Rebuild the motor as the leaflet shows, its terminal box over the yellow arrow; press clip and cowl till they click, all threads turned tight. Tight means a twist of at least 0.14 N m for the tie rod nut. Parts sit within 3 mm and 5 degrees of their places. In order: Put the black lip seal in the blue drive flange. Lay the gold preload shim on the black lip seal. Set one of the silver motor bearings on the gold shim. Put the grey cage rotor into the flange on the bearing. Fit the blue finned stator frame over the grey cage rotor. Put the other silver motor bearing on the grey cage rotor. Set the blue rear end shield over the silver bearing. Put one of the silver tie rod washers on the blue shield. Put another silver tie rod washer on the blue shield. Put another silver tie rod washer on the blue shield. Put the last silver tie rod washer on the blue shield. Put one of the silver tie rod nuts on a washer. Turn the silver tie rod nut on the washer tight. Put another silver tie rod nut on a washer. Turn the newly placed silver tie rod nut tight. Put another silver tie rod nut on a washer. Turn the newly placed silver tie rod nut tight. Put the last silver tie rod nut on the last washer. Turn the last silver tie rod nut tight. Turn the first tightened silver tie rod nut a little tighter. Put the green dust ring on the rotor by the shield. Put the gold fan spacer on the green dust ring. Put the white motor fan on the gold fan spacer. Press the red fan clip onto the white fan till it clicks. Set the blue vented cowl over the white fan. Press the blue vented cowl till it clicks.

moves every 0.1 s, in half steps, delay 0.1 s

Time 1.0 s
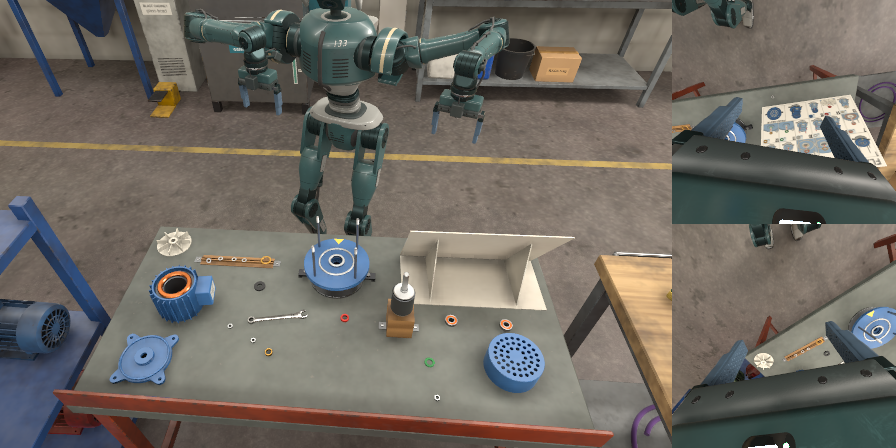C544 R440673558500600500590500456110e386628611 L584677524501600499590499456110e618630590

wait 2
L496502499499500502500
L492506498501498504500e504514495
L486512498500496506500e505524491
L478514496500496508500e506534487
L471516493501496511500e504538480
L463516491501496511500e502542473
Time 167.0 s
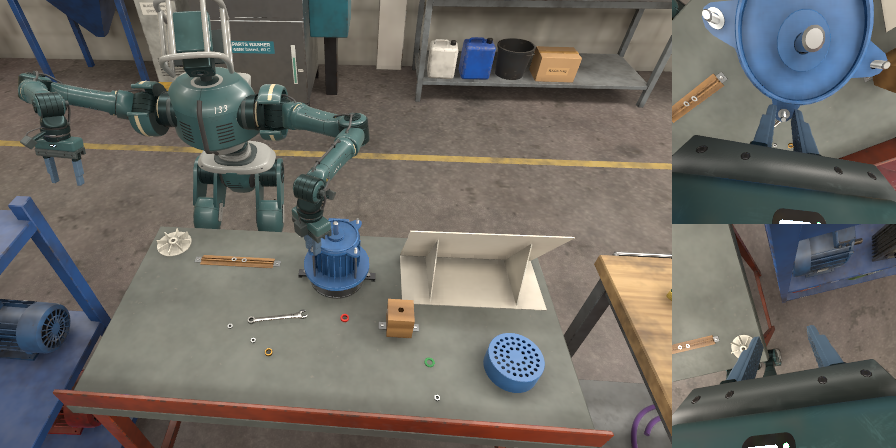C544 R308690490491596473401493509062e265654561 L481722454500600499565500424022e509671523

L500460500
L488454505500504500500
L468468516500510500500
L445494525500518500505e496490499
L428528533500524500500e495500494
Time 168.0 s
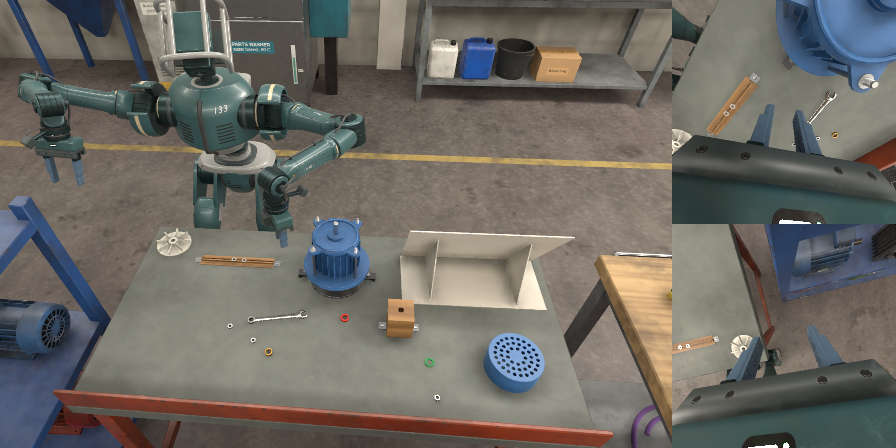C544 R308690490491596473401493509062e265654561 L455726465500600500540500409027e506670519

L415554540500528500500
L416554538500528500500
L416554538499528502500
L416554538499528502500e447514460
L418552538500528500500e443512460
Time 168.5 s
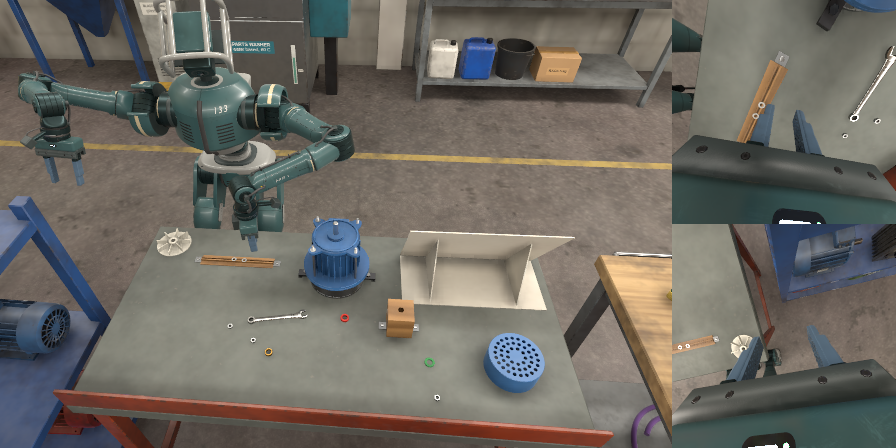C544 R308690490491596473401493509062e265654561 L431741475500600499514499401027e497674510

L425550534500526500500
L442546527502520501500
L461544518500514500500
L478544510499508502500
L491532504
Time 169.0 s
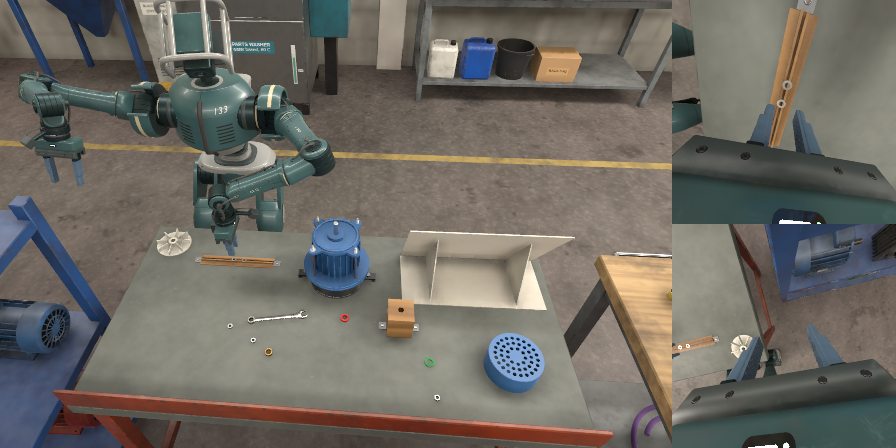C544 R308690490491596473401493509062e266655561 L413755483500600499493499400027e483679501

L498514501
L500502500500500500500
hold
hold
L500514500
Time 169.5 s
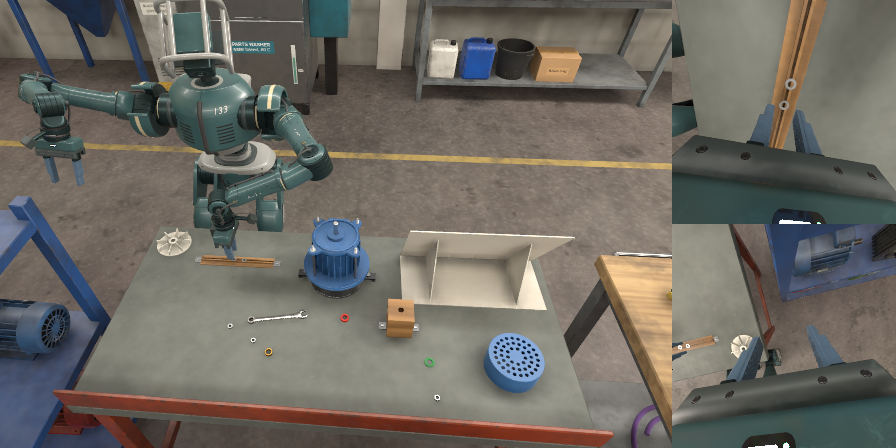C544 R308690490491596473401493509062e266655561 L412759483500600499492499400027e482682500

L500528500
L500532500
L502528499
L502518499
L500506500
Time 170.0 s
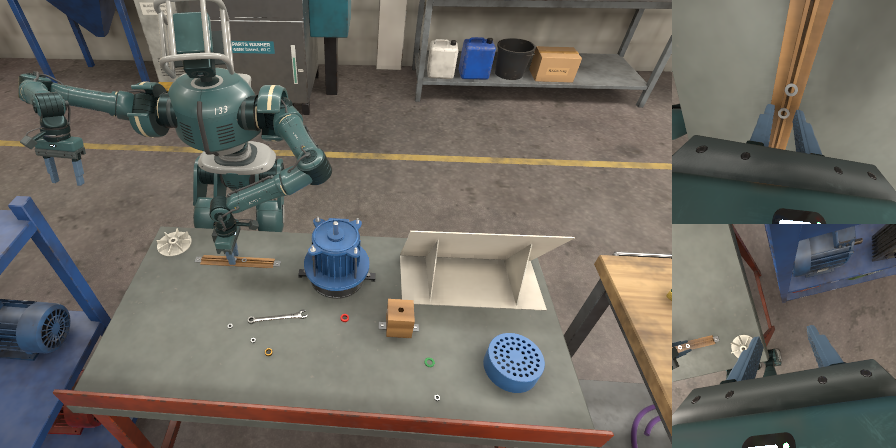C544 R308690490491596473401493509062e266655561 L412766483500600499492499400027e481685500

hold
L500498500501500498472
hold
hold
hold
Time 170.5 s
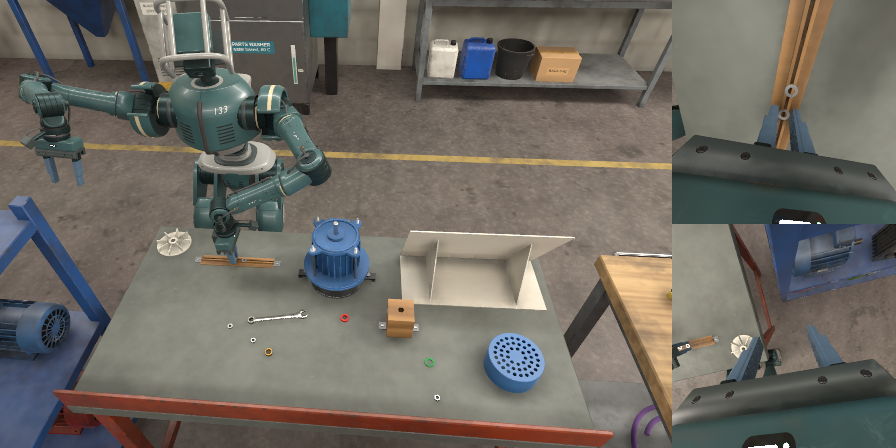C544 R308690490491596473401493509062e266655561 L412766483501600500492500400015e480686499

hold
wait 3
L500470500e502478501
L500438500e509460505
L502416501e512454508
L506406502500500500500e518454511
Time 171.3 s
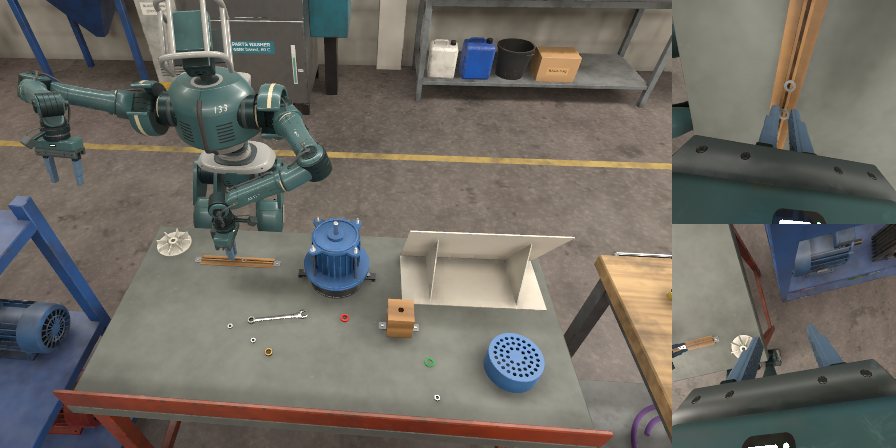C544 R308690490491596473401493509062e265654561 L412759483500600499492499400014e481681500

L519400499500496500500e528452519
L536408498500492500500e538456526
L555420497500486500500e552466536
L572432496500482500500e562474545
L586448498502480499500
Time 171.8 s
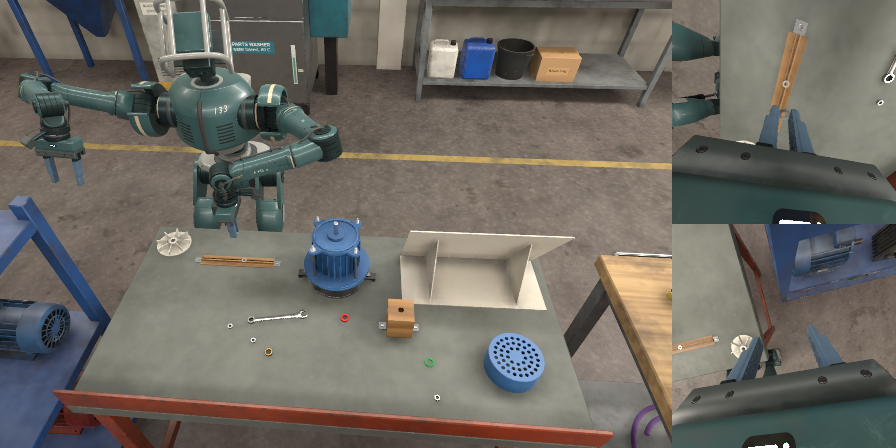C544 R307690490491596473401493509062e266655561 L420734483500600499498499400014e491669507

L595460497502478499500
L597468495500478500500
L597470497500478500500
L597468497501478498500
L597468495501478498500e545506561
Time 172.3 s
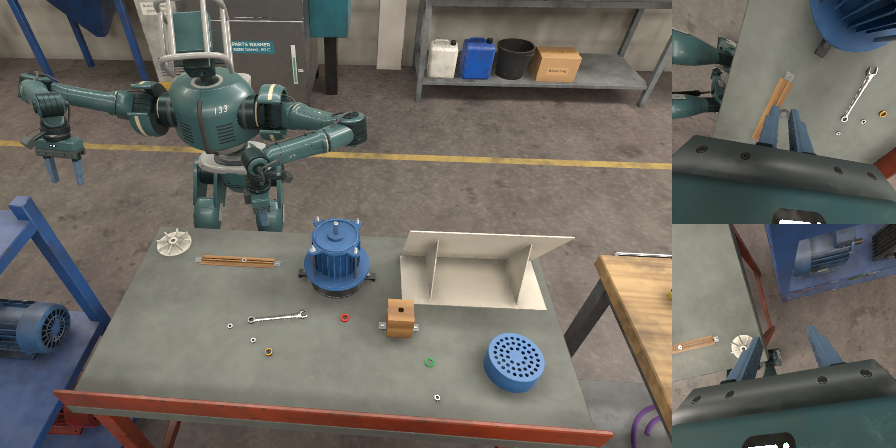C544 R308690490491596473401493509062e265655561 L446723483499600499518499402014e509669523

L600470494501478498500e539506559
L597470495500478500500e532508555
L597468495500476500500
L597468495501478498500
L599468496499478498500
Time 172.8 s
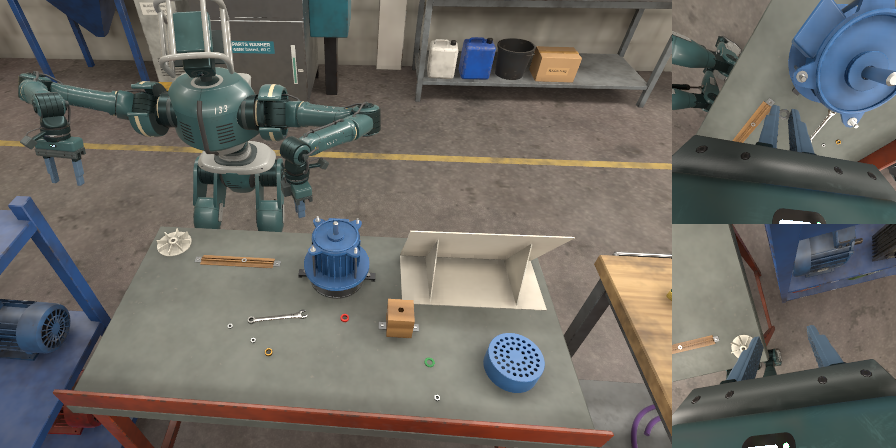C544 R308690490491596473401493509062e265655561 L473714482499600500539500408014e520672540

L597470495499478498500
L600468494501476498500
L598474493501478498500
L589498495500480500500
L578524496500482500500
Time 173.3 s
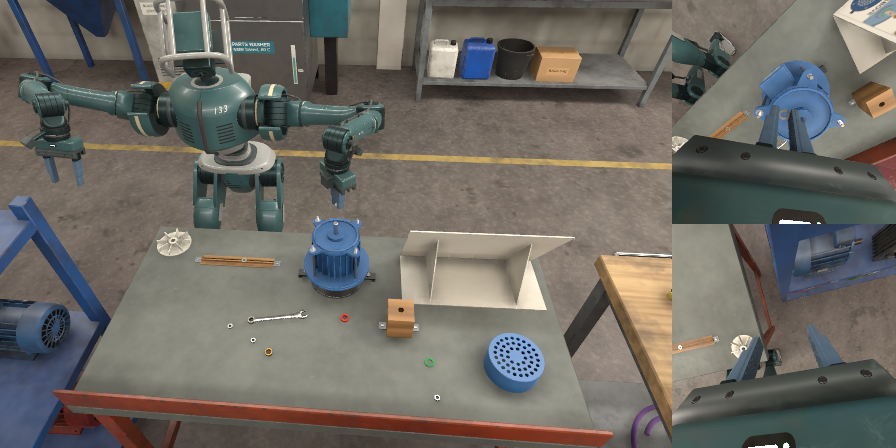C544 R308690490491596473401493509062e265655561 L501705482500600500558500418014e523675549

L549542498499488498500
L519546499
L502528501
hold
L498500499
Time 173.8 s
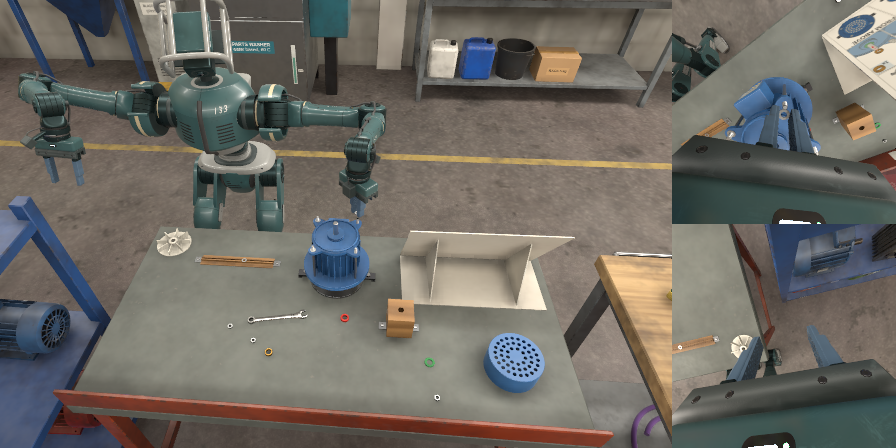C544 R308690490491596473401493509062e265655561 L512714482501600499565499424014e525679553

hold
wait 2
L502510499502500501500
L505520497
L503524497
L502526501
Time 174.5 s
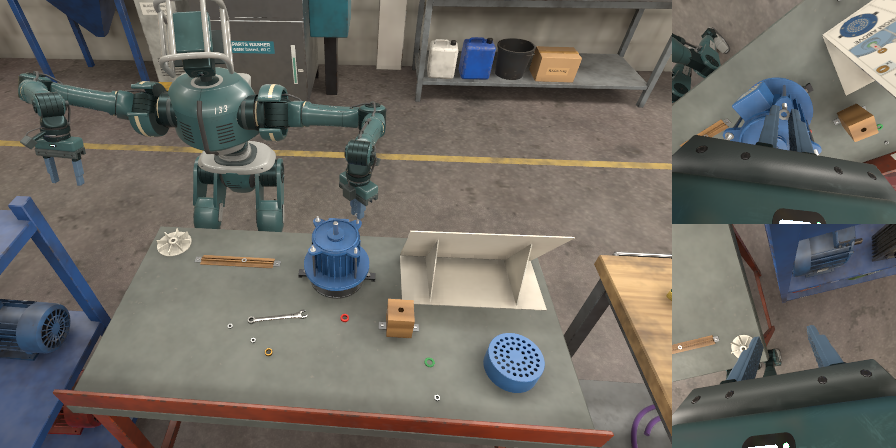C544 R308690490491596473401493509062e265654561 L512716481500600500565500424014e525679553

L500526500
L500524500
L500514500
hold
hold
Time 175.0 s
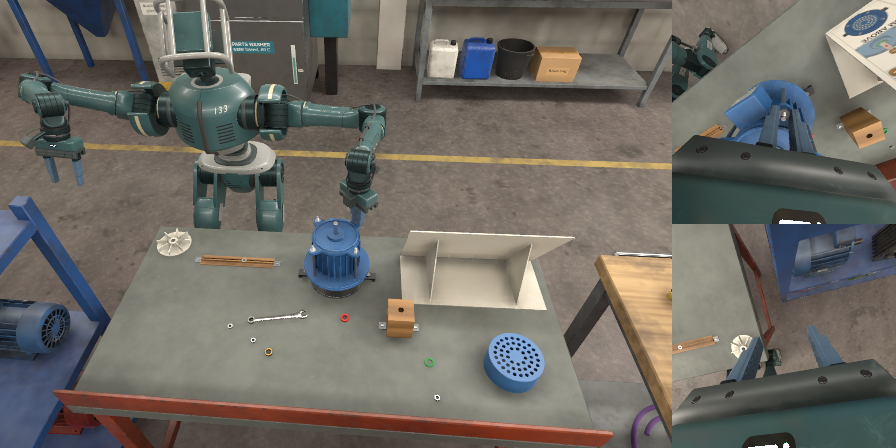C544 R308690490491596473401493509062e265654561 L513722481500600500565500424014e525680554

L500500500499500502510
L500500500499500502508
hold
hold
L500494500
L500468500
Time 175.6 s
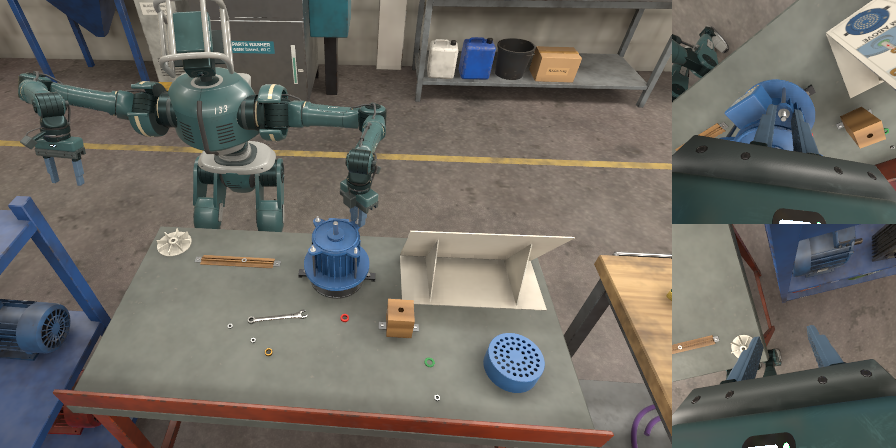C544 R308690490491596473401493509062e265654561 L513722481500600500565500424022e525680554

L498436499
L485414500500504500500
L466410501500508500500e490468476
L437442502500516500500
L411482505501522498505
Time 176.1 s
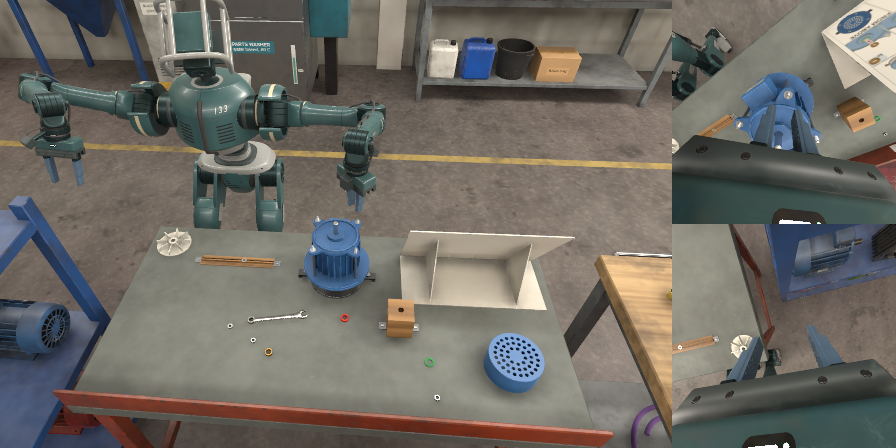C544 R308690490491596473401493509062e265654561 L509705481499600500563500422022e524676550

L399518504502524501500
L399538504502524501500
L401548504500526500500
L401548504499526502500
L401546504499524502500e480488461
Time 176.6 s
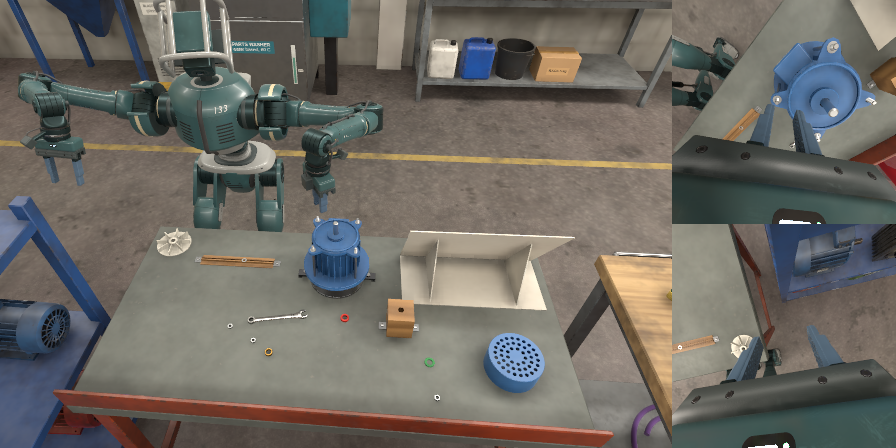C544 R308690490491596473401493509062e265654561 L483709482501600500544500410027e521673543

L401548504499524502500e472484452
L401546502499524502500
L403546503499524502500
L401546504499524502500
L401546504500524500500
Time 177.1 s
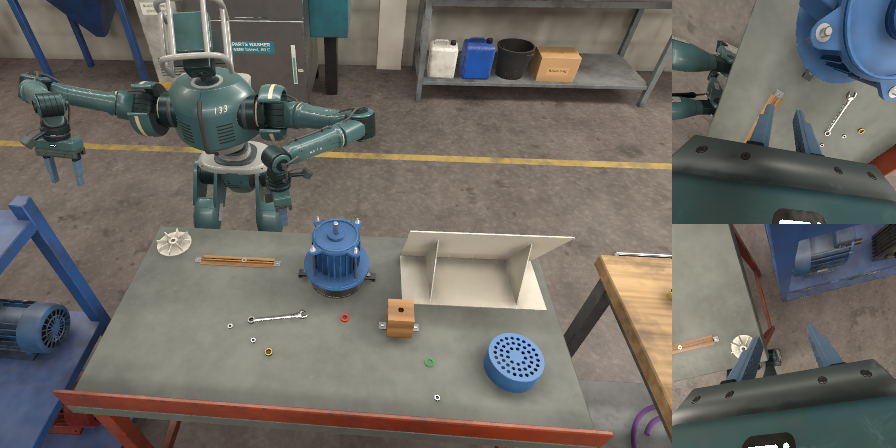C544 R308690490491596473401493509062e266654561 L458721482500600500524500403027e514670529

L403548503500524500500e444494436
L406552502499524502500
L416562502499522502500
L429574502500518500500
L448584501500514500500
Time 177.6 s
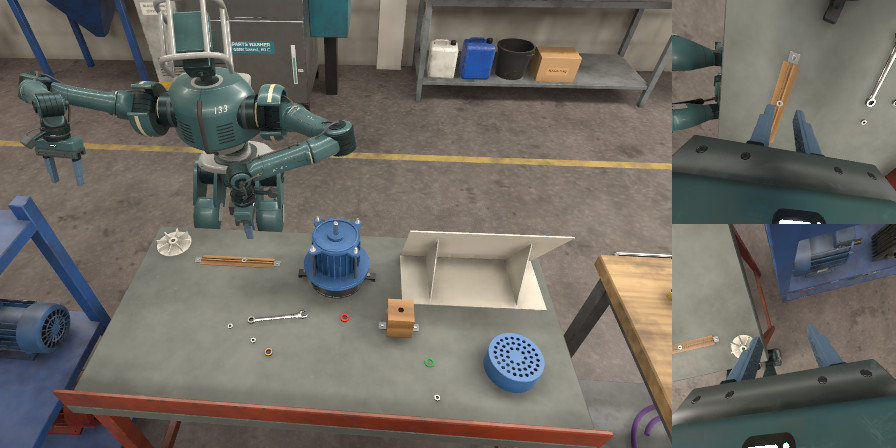C544 R308690490491596473401493509062e266654561 L429737482500600500499500400027e498671511

L466586501499508502500
L483576501499504502500e479532486
L494560500e486522490
L500532500
L502510499
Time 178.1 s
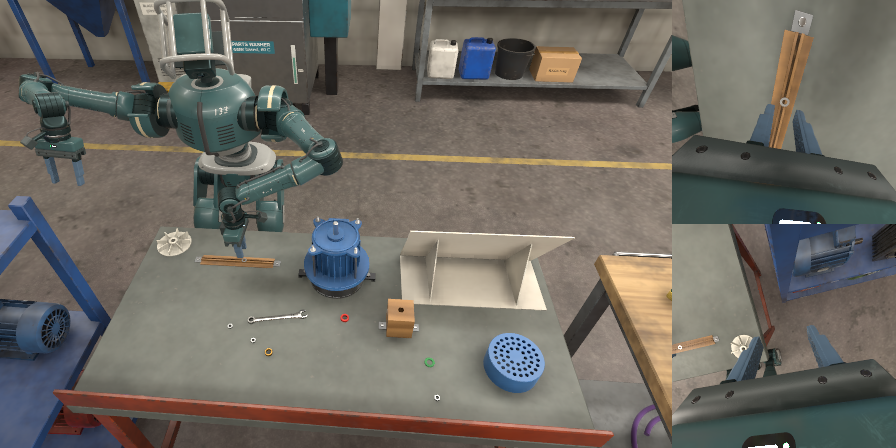C544 R308690490491596473401493509062e266655561 L420758482500600500491500400027e489681504

hold
hold
L500514500
L500528500
L502534501
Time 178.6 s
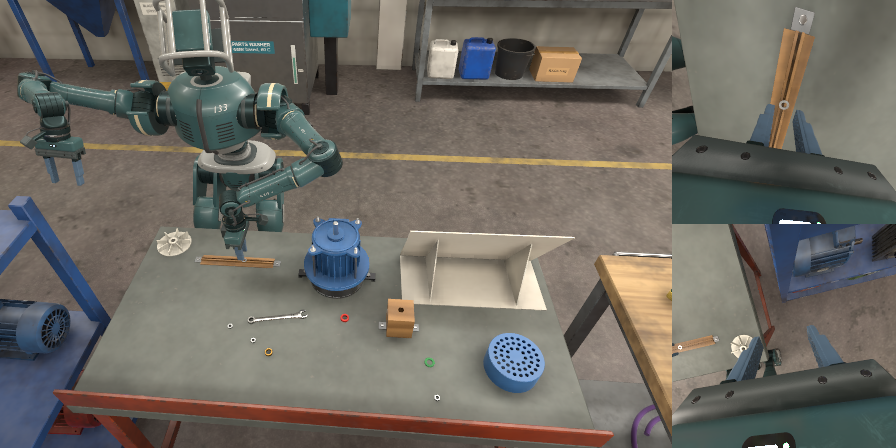C544 R308690490491596473401493509062e265654561 L420760482500600499492499400027e488682504

L501528498498500499500
L500518500
hold
hold
L500498500500500500472
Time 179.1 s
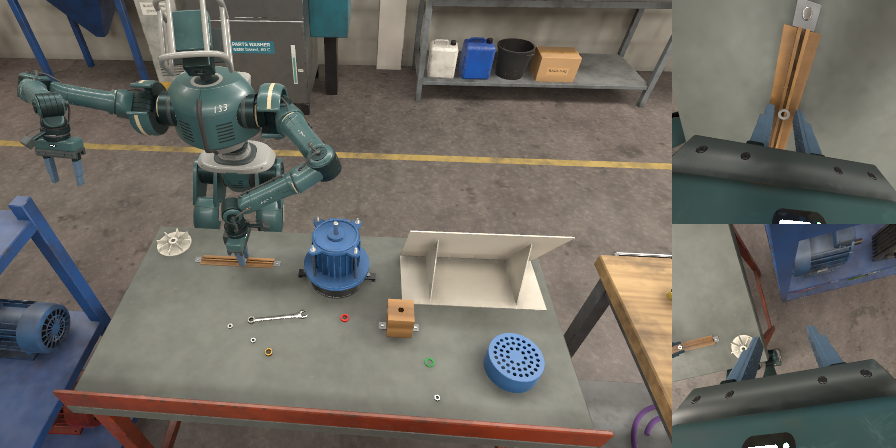C544 R308690490491596473401493509062e265654561 L421767482500600499492499400027e488685503

hold
L500500500
hold
hold
hold
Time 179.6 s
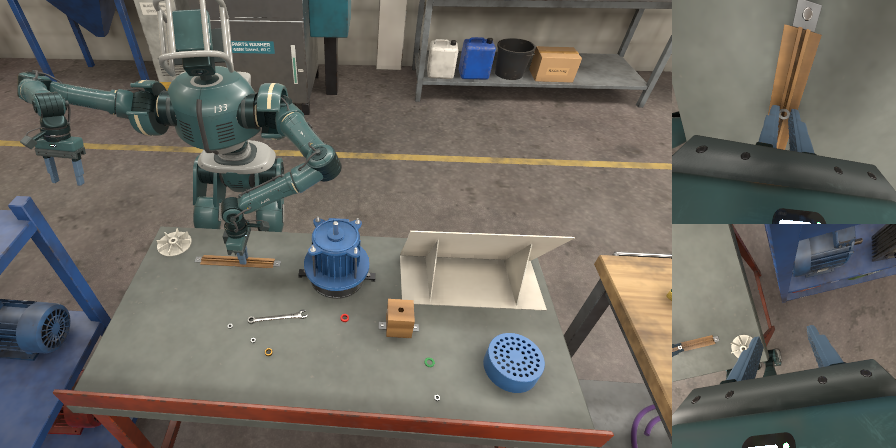C544 R308690490491596473401493509062e265654561 L421766482500600499492499400014e488685503

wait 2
L501468498
L502434499
L509408496500504500500
L523400492501506498500e527446521
L542402485501510498500e537450530
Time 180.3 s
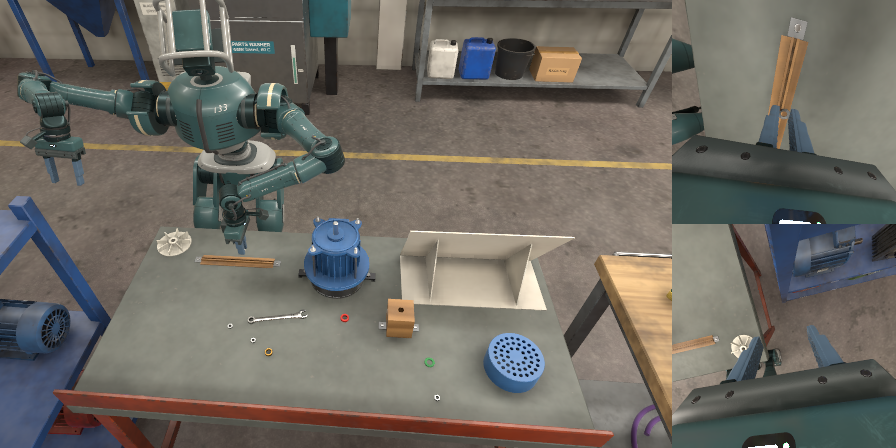C544 R308690490491596473401493509062e265654561 L422751481500600498490498401014e490679505

L558414480502516501500e547466539
L573428471502518501500e548478541
L584442468501520498500e548488543
L589448466500522500500e545492545
L591450466500524500500e540494543
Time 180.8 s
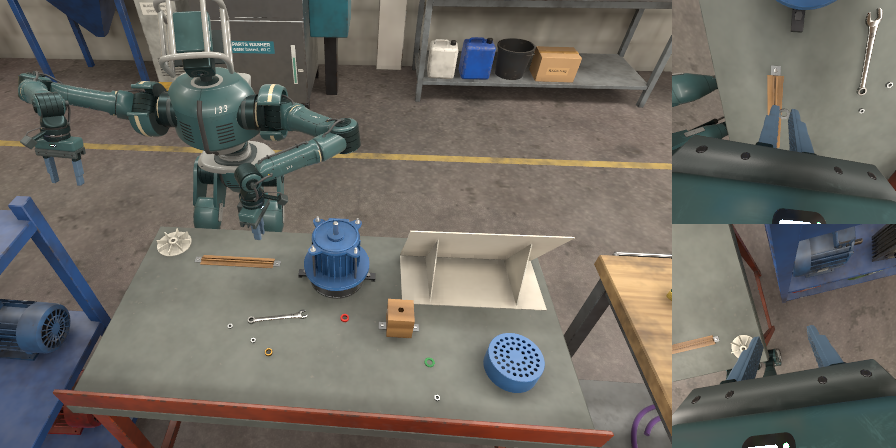C544 R308690490491596473401493509062e265654561 L442730475500600499474499404014e503671515

L591452466501524498500e534496539
L591452466499524498500e526494533
L594452465498524499500
L594452465500524500500
L591452466501524498500
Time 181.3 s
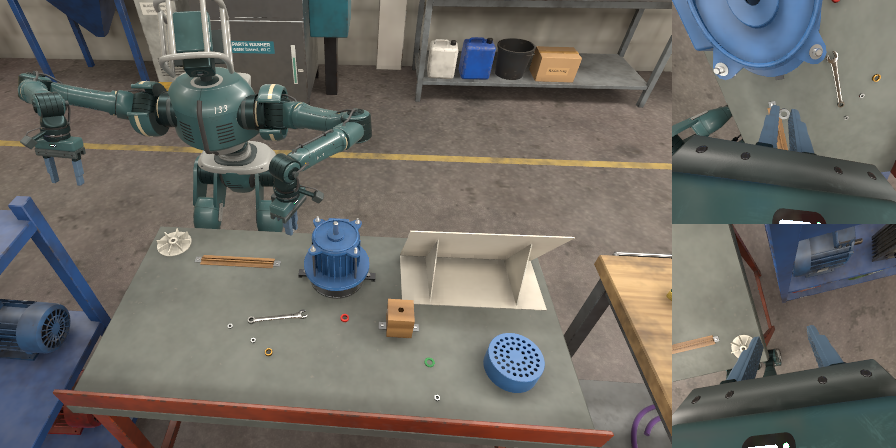C544 R308690490491596473401493509062e265654561 L468716466499600499453499412014e511669526

L591450466499524498500
L593452467499522498500
L594454465500524500500e494484498
L594458463500526500500e490482493
L592472464499524498500e487488486
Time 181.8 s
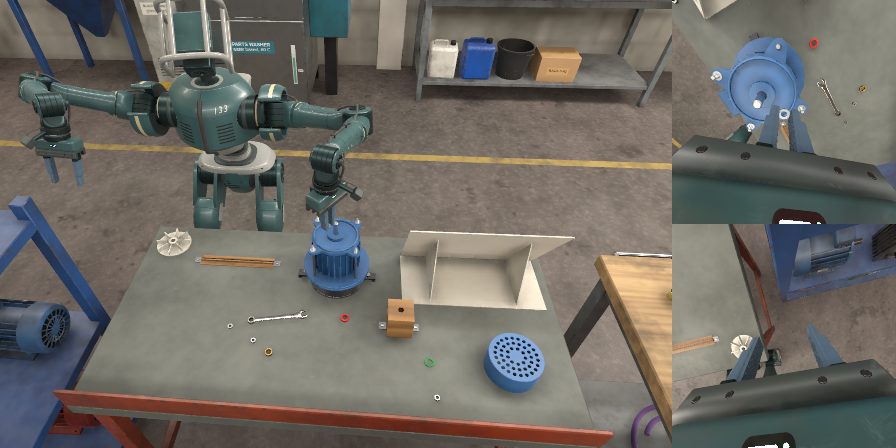C544 R308690490491596473401493509062e265655561 L494703458499600500434499425014e512667528

L582514470499520498500e492502485
L561554476499516498500
L536566485
L512558493
L501532498500502500500
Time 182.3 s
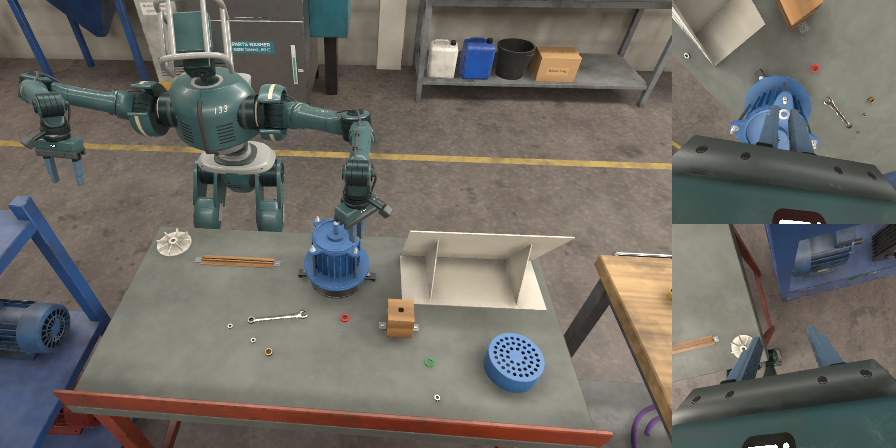C544 R308690490491596473401493509062e265654561 L510711452500600500424500434014e511669526

L500510500
hold
hold
L498512499
L496522499
L498526499
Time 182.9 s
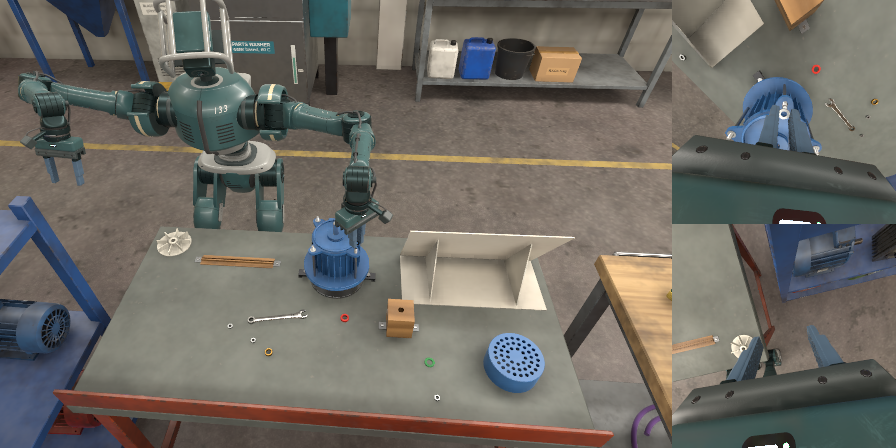C544 R308690490491596473401493509062e265654561 L510715452500600500424500435014e512671526

L498524499
L500524500
L500524500
L500516500
hold
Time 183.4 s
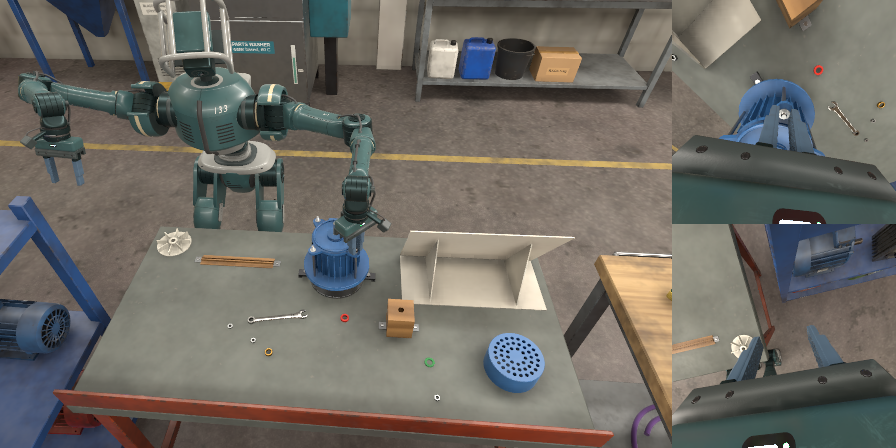C544 R308690490491596473401493509062e265654561 L510722452500600500424500435014e512674526

hold
L500498500500500500510
L500500500500500500508
L500500500
hold
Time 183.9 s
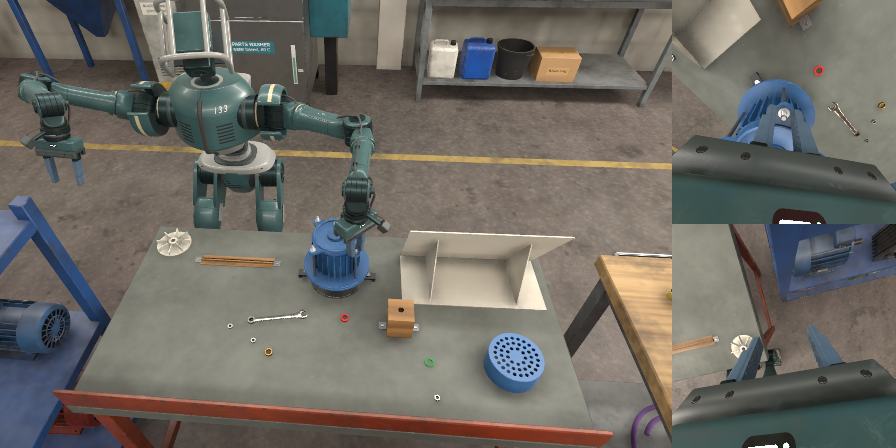C544 R308690490491596473401493509062e265654561 L510722452500600500424500435022e513674526

L500496500
L500474500
L504452501500498500500
L516454515500486500500
L535474531500472500506e518490530
L557504548500458500500
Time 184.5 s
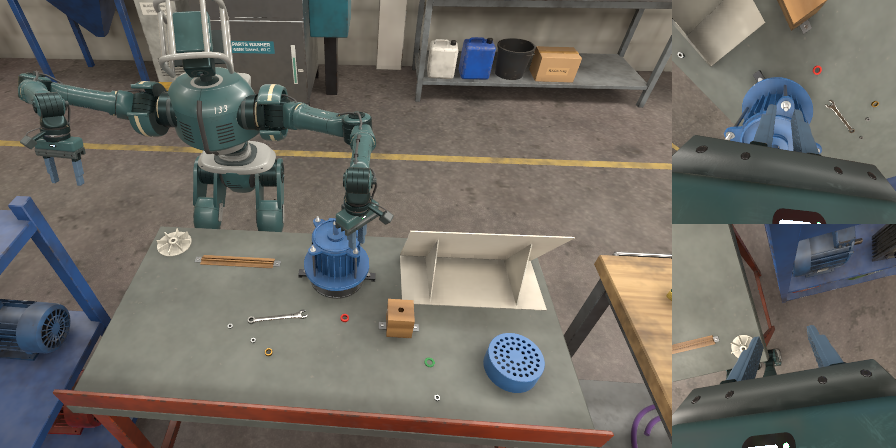C544 R307690490491596473401493509062e265654561 L511715453500600500427500432022e513672527

L570528560500448500500
L576540566500442500500
L576542566500442500500
L575542566502442501500
L575542566502442501500
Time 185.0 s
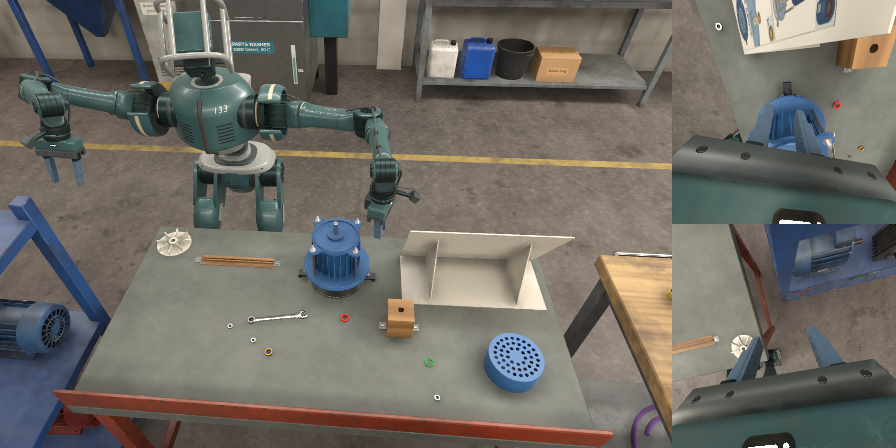C544 R308690490491596473401493509062e265654561 L530721469500600499467499405028e522677543

L575542564500442500500
L577542564500442500500
L575542564500444500500
L573546563501446498500
L567560557501450498500
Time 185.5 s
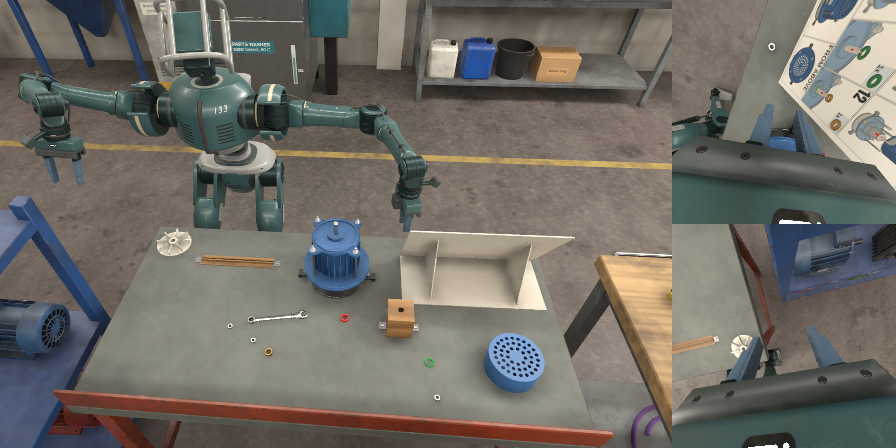C544 R308690490491596473401493509062e265654561 L550733488500600500522500403028e526683559

L557572548500456500500
L540580533500470500500
L526586524500480500500
L513576512500490500500
L505558504
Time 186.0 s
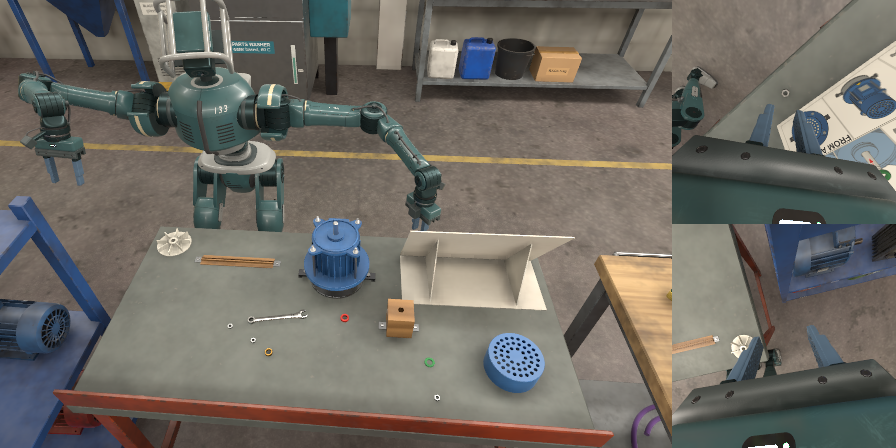C544 R308690490491596473401493509062e265654561 L564753500500600500555500417028e527685563

L500532500
hold
hold
hold
hold
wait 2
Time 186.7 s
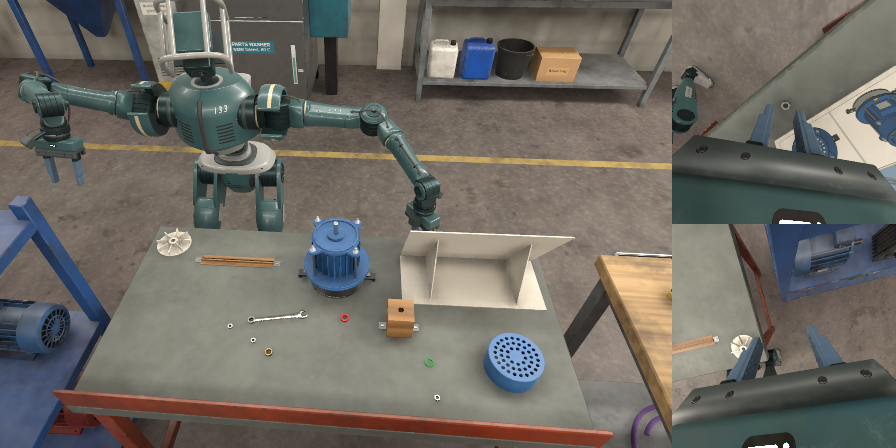C544 R308690490491596473401493509062e265654561 L564761500500600500556500417028e526685561

hold
L501512498500510500500
L502526499500522500500
L502532499501516498500
L501530498
L500520500
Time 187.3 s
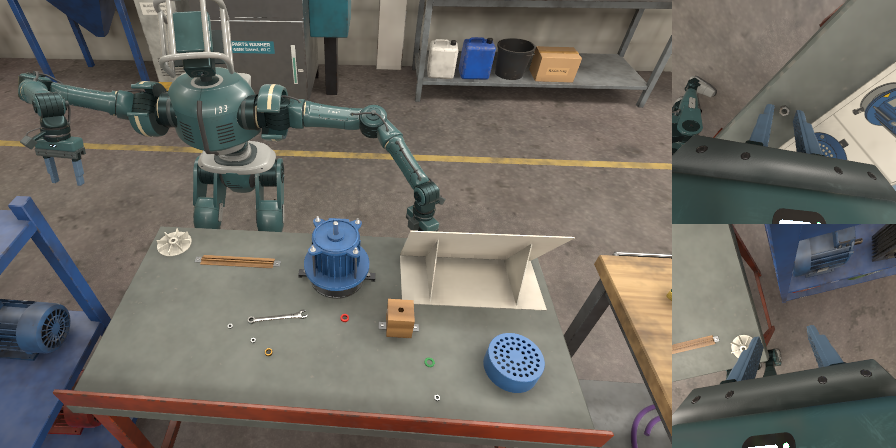C544 R308690490491596473401493509062e265654561 L565766500501600500548500412028e526685559

hold
hold
L498498499499500502471
hold
L500500500
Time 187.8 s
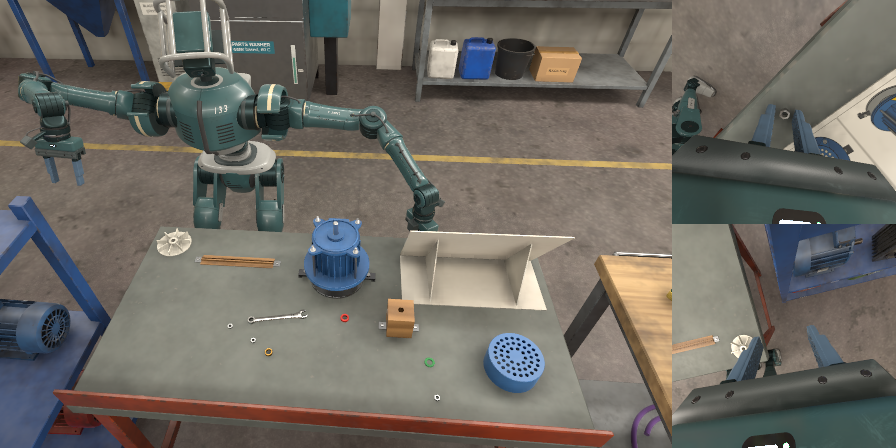C544 R308690490491596473401493509062e265654561 L565768500500600500548500412020e526686558

hold
hold
hold
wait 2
L500472500
L498442499
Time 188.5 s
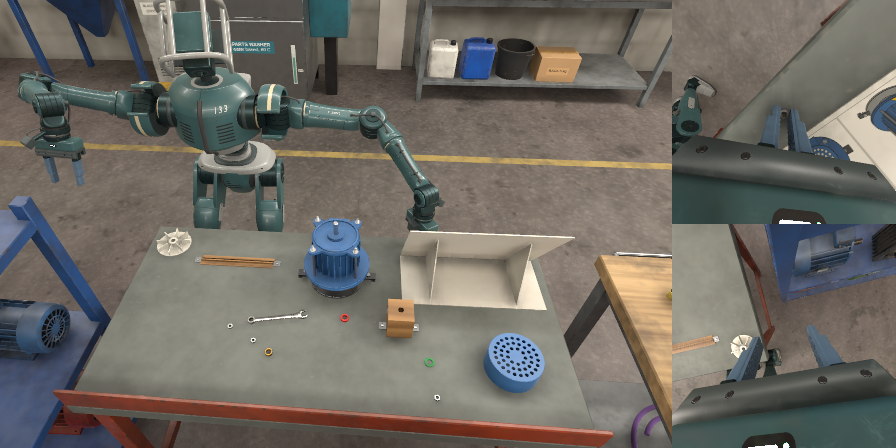C544 R308690490491596473401493509062e265654561 L565767500500600500548500412012e526686558

L492420498500490500500
L483408493500476500500
L472408490500458500500
L458412486500440500500
L445424482500424500500
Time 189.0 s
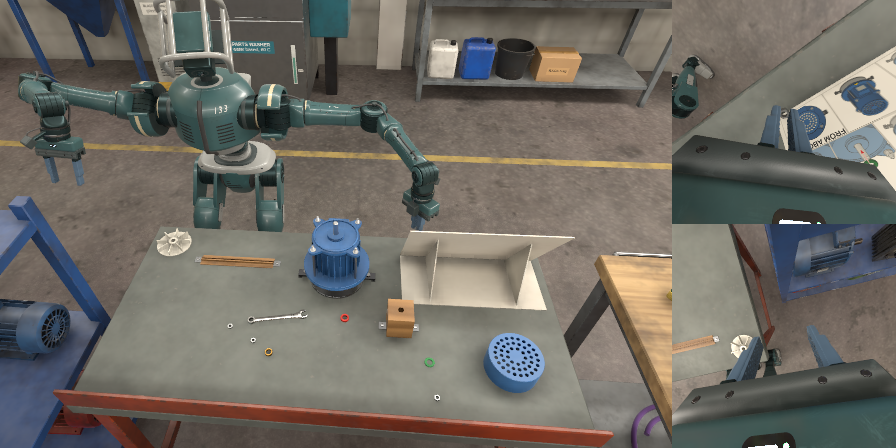C544 R308690490491596473401493509062e265654561 L560744498500600499567499426012e527684565

L435436479500412500500
L432446476499406502500
L432452476499404502500
L434456476501404502500
L434458476499404502500
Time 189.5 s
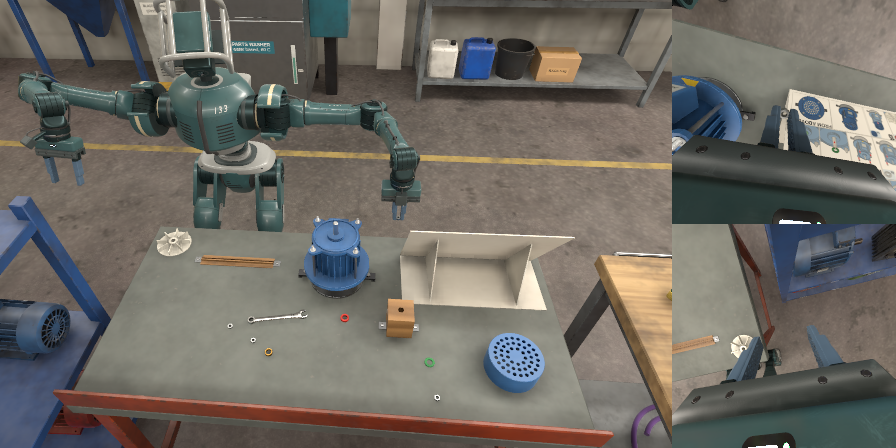C544 R308690490491596473401493509062e265654561 L544729493501600499600499493012e527683565

L432458476500404500500
L431456478500404500500
L434458476499406502500
L436460477499406502500
L438464478499408502500
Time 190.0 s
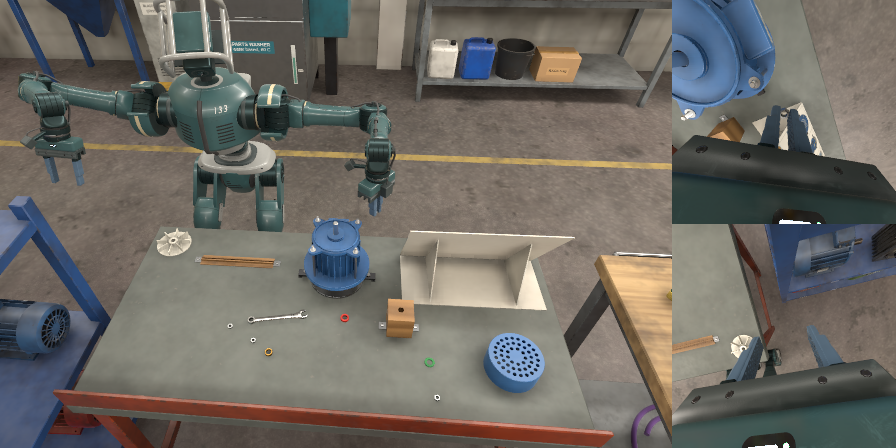C544 R308690490491596473401493509062e265654561 L524716485501600500560500580012e526682558

Re500500500 L441472481500418500500e492484471
L458494486500440500500
L478512491500464500500
L490516497499482502500
hold
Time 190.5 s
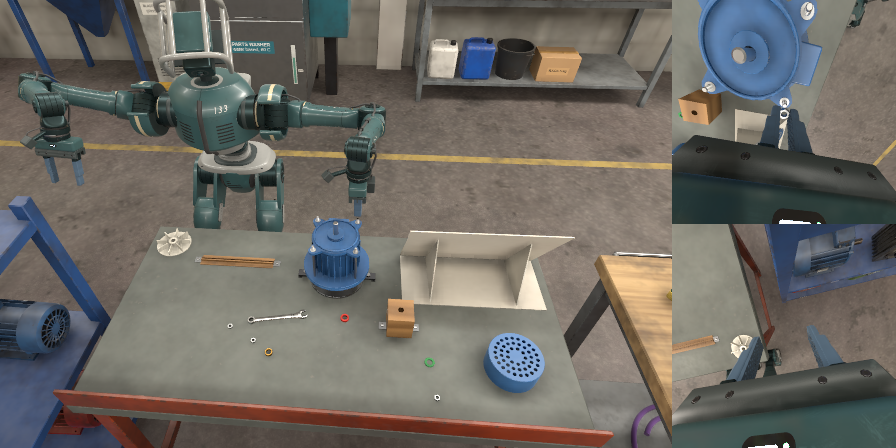C544 R308690490491596473401493509062e265654561 L512713481501600500507500600012e524679551

L500502500500500500500
hold
L502502501
L505508504
L507516504
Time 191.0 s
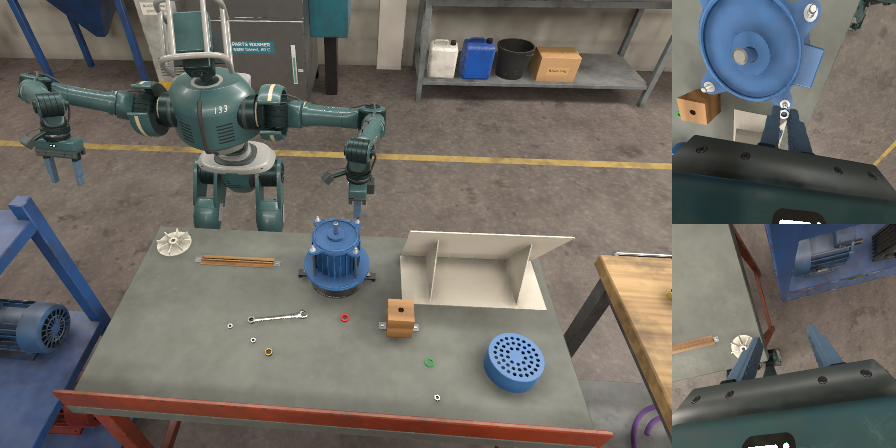C544 R308690490491596473401493509062e265654561 L512714481500600500506500600012e525679552

L503520503
L500522500
L500524500
L500522500500506500500
L502516501500542500500
